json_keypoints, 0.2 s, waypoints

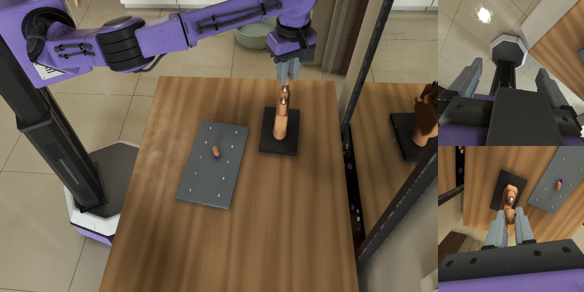R 550 -532 1112, 0 0 -100, -100 4 0, 18. L 423 26 1209, 0 0 -100, 0 -100 0, 94. Base. Camera 179 -1066 1716, 19 56 -81, 91 -40 -6
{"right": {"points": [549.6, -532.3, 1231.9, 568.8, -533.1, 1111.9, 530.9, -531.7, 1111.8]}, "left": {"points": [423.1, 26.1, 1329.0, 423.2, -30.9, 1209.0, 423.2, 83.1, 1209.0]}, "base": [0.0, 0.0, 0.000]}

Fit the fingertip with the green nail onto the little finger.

{"right": {"points": [549.2, -533.4, 1182.5, 559.5, -534.0, 1062.6, 539.5, -533.2, 1062.5]}, "left": {"points": [423.3, 25.9, 1328.4, 423.4, -31.2, 1208.4, 423.3, 82.8, 1208.4]}, "base": [1.2, 0.0, 0.001]}
